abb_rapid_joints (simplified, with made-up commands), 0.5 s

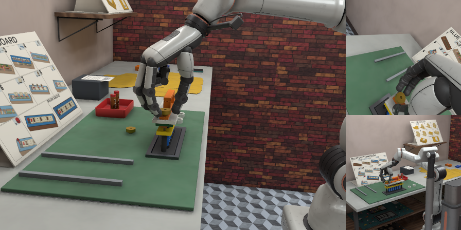R joints -3 -11 96 -4 73 -48, 541 101 133, -1 0 -100, 89 46 -1, 29, tips 21 41 177, 34 91 178, 9 92 178, -14 58 88, -31 56 81. Torso joints 196. Base. Camera 439 895 368, 10 -95 -30, -99 -12 4
MoveAbsJ [-3.0,-11.3,96.4,-3.8,72.7,-48.3], v10, fine, tool0;
g_MoveTo 29.2;
Set_thumb [20.9,40.8,176.9];
Set_index [34.0,90.9,177.8];
Set_middle [8.9,91.6,177.8];
Set_ring [-13.8,58.0,88.1];
Set_little [-31.1,56.3,80.7];
Set_torso [195.7];
Set_base [0.0,0.0,0.0];

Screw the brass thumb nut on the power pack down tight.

MoveAbsJ [2.9,-3.4,88.8,5.2,89.9,-87.1], v80, fine, tool0;
g_MoveTo 29.4;
Set_thumb [21.0,40.2,176.9];
Set_middle [8.9,91.1,177.8];
Set_ring [-13.7,57.8,92.2];
Set_little [-29.6,55.3,84.7];
Set_base [0.0,-0.1,0.0];
